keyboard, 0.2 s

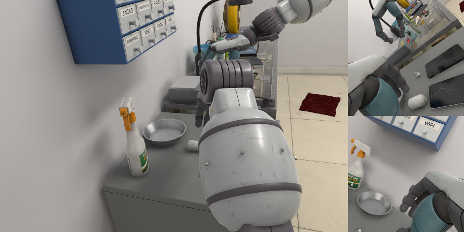R 106 329 866, -39 91 -15, -92 -39 3, 32, tips 22 32 153, 34 84 155, 9 84 155. L 46 382 611, -25 96 16, -3 16 -99, 55, tips 21 -21 153, 30 -96 155, 6 -96 154. Camera 468, -5 47 88, 99 11 0

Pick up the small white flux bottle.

R> a1 f13 s14 i3 q5 l1 L> f8 w13 k2 e6 j5 x1
